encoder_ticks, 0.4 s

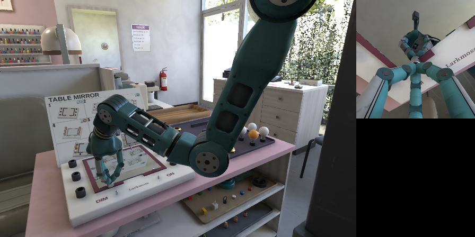R joints -44 13 105 -14 -81 -160, 406 274 62, 0 0 -100, -93 -37 0, 0, tips 0 -7 152, 6 3 153, -6 3 153. Torso joints 750. Base. Camera -177 359 427, 82 -48 -30, -51 -86 -2
1552,2199,3243,1887,1131,222,0,0,-7,152,6,3,153,-6,3,153,750,0,0,2048

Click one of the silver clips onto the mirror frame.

1551,2202,3247,1886,1124,221,0,0,-4,150,1,0,150,-1,0,150,750,0,0,2048
